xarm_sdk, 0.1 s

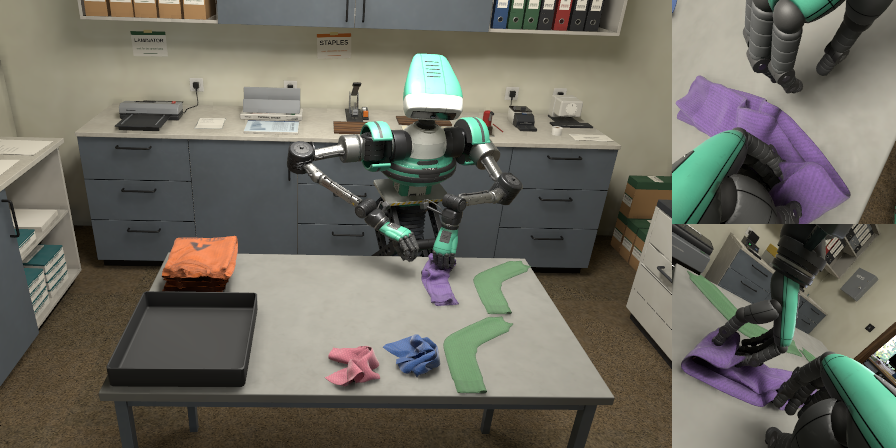R 475 -210 55, 29 25 -93, 69 61 38, 20, tips 15 29 124, 21 65 125, 4 65 125, -12 65 121, -28 68 110. L 479 -84 30, -33 30 -89, -65 61 45, 15, tips 15 -32 124, 21 -62 125, 4 -62 125, -13 -62 122, -28 -65 110. Base. Camera 2065 -936 1012, -86 25 -44, 26 96 3
right.set_servo_cartesian([474.8, -210.3, 55.2, 157.7, 0.2, 131.6])
right.set_gripper_position(181)
right.move_thumb(15.1, 29.5, 124.0)
right.move_index(20.9, 64.9, 125.3)
right.move_middle(3.8, 65.0, 125.1)
right.move_ring(-12.4, 65.2, 121.3)
right.move_little(-27.9, 67.6, 109.5)
left.set_servo_cartesian([479.2, -84.1, 29.6, 153.4, -0.3, -132.7])
left.set_gripper_position(135)
left.move_thumb(15.1, -31.8, 124.3)
left.move_index(21.1, -62.1, 125.4)
left.move_middle(3.5, -62.0, 124.8)
left.move_ring(-12.7, -62.5, 122.1)
left.move_little(-28.0, -64.5, 109.7)
base.move(0.0, 0.0, 0.0)

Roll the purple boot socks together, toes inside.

right.set_gripper_position(183)
right.move_thumb(15.3, 29.9, 124.4)
right.move_index(20.9, 65.2, 125.7)
right.move_middle(4.3, 65.2, 124.9)
right.move_ring(-12.4, 65.7, 121.3)
right.move_little(-27.9, 67.4, 109.5)
left.set_servo_cartesian([481.3, -86.0, 29.6, 159.4, -0.2, -132.8])
left.set_gripper_position(163)
left.move_thumb(15.1, -29.8, 124.3)
left.move_index(21.1, -63.2, 125.4)
left.move_middle(3.5, -64.0, 124.8)
left.move_ring(-12.7, -64.5, 122.1)
left.move_little(-28.0, -66.5, 109.7)
base.move(-0.1, -0.1, 0.0)
